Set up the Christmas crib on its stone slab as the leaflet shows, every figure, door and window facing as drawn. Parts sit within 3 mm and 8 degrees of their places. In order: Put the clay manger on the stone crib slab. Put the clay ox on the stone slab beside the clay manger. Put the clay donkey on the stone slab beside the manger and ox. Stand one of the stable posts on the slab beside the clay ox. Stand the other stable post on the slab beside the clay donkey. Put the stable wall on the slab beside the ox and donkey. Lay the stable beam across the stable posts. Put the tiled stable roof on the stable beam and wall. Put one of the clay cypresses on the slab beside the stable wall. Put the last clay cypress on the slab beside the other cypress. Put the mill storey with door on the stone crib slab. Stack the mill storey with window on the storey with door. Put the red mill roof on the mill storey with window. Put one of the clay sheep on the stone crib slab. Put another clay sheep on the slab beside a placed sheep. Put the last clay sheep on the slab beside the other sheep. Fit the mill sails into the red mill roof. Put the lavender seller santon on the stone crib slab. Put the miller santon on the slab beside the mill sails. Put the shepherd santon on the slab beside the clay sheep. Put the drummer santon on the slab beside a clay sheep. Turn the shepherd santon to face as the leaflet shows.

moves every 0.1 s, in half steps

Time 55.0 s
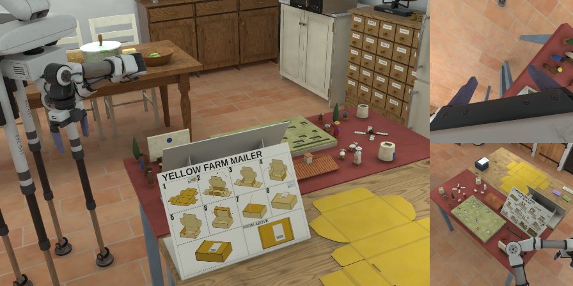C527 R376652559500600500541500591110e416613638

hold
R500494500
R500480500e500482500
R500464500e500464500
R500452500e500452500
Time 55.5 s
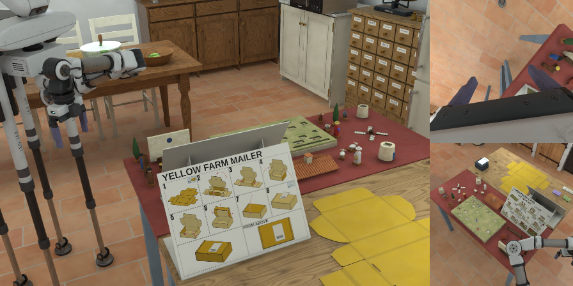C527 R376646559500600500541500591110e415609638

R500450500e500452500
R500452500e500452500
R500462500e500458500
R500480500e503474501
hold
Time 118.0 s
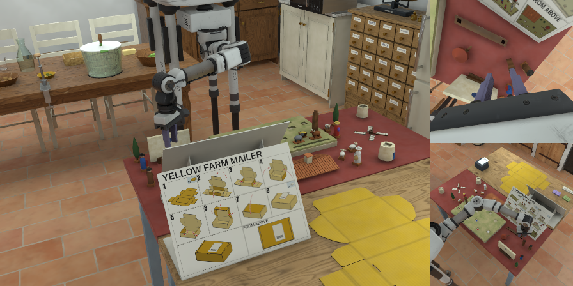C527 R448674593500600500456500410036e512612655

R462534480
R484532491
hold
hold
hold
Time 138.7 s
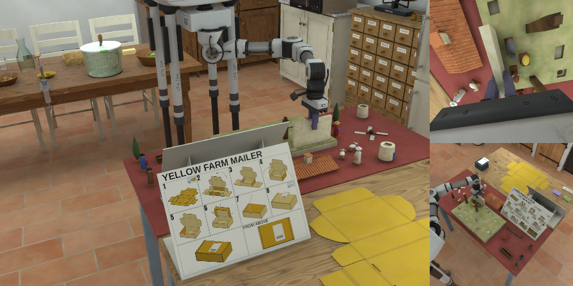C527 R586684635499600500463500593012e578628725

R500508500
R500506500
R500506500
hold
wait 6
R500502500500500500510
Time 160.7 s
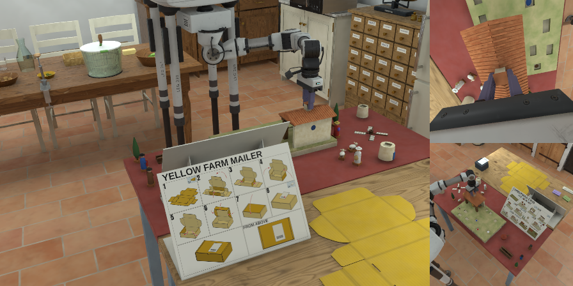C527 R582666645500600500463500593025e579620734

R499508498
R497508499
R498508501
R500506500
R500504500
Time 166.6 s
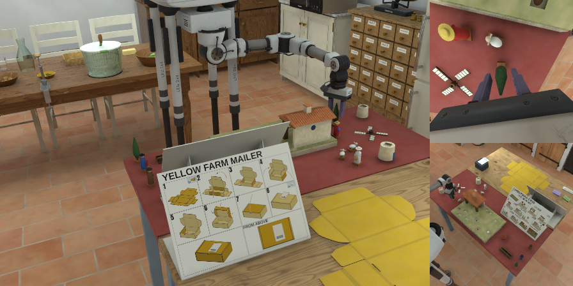C527 R622694687500600500429501570042e576632765

hold
R500500500500500500460
hold
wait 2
R500496500
R500490500
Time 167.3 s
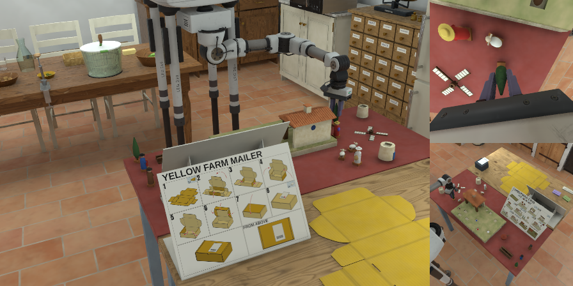C527 R622694687500600500429500570023e576632765

R500482500
R500474500
R500476500
hold
hold
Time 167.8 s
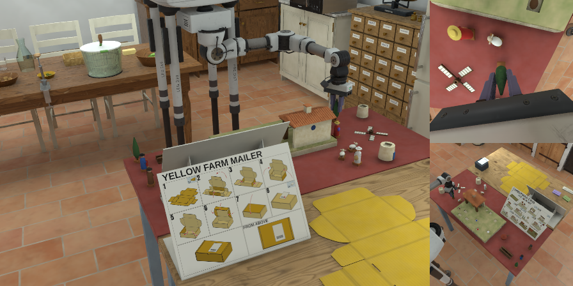C527 R622689687500600500429501570023e576629765

hold
R500478500
R500454500
R500428500
R500414500
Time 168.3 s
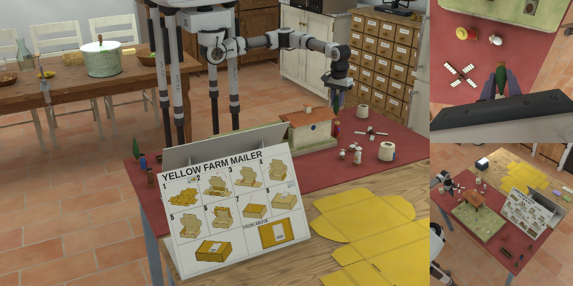C527 R622681687500600500429501570023e576625765

R503400501
R500394500
R500390500e497454486
R496390497
R486396487
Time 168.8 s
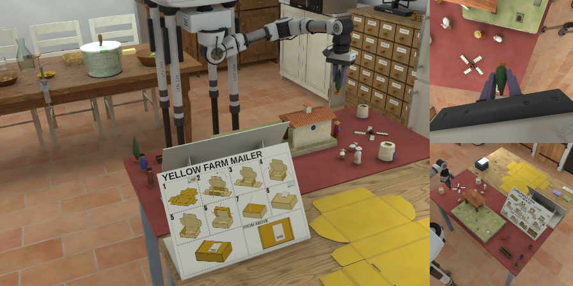C527 R622653687500600499429501570023e575612763

R472402474500502500500
R454416457500504500500
R440432444501504502500
R429448436501504502500
R425460432500504500500
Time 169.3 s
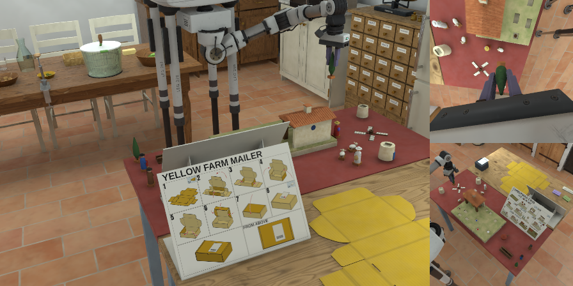C527 R609633675500600500431500572023e574601754

R423468428500506500500
R422474426500506500500
R420476427500506500500
R420476427500506500500
R421476429500506500500
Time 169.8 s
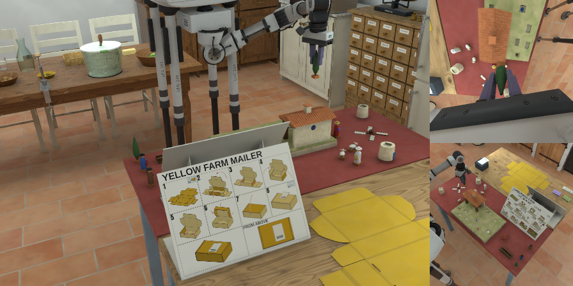C527 R589626657501600500434500576023e572595741

R420478427501506502500
R422478426498506501500
R422480426498504501500
R420490427500504500500
R420504427500504500500
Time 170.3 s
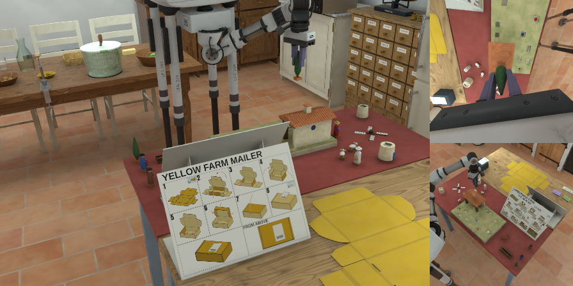C527 R567621638500600501438500578023e568591723

R427530432500504500500
R441558445
R464584467
R483602486
R496608497
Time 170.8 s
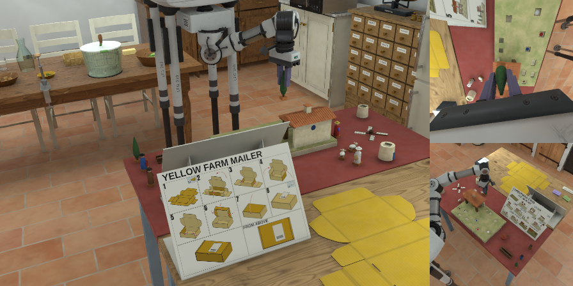C527 R555637626501600501439500579023e568597713

R500610500
R500610500
R500610500
R500608500
R500602500
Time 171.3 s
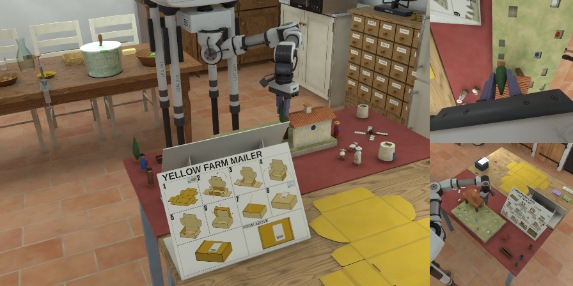C527 R555666626500600501439500579023e573611714

R500588500
R500572500
R498554501
R498540501
R500522500
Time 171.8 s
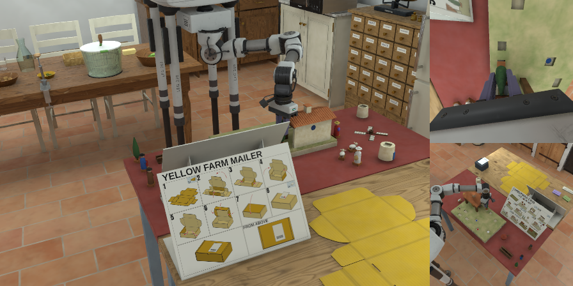C527 R554684626500600501439500579023e575619713

hold
hold
hold
hold
R501498502500502500500
hold
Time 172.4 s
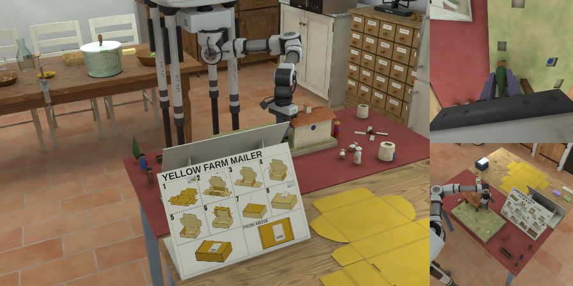C527 R555685626500600500440500580023e575620713

R500500500
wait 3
R500504500
R500508500500498500500
R500510500
R500510500
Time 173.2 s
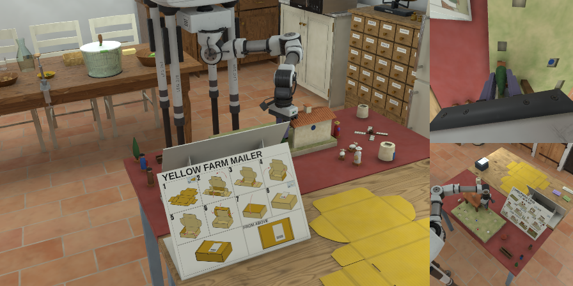C527 R555687626500600501439500579023e575621713

R498510501
R498508501
R500508500
R500508500
hold
